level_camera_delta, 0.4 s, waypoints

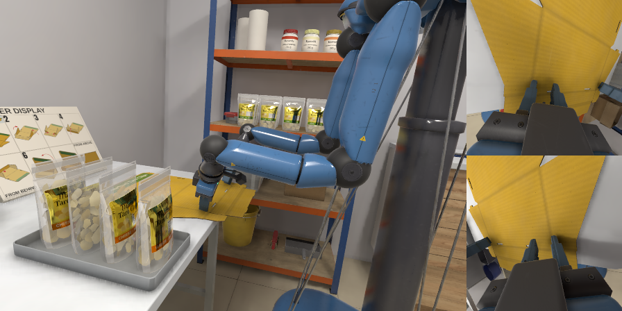R -1 315 998, -33 85 -40, 21 48 85, 29. L -62 316 755, -10 86 50, 21 -47 85, 30. Base. Camera 1092, 2 21 98, 100 -8 0

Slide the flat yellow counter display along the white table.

R509504504500499499501 L511503505500500499501 B500500500
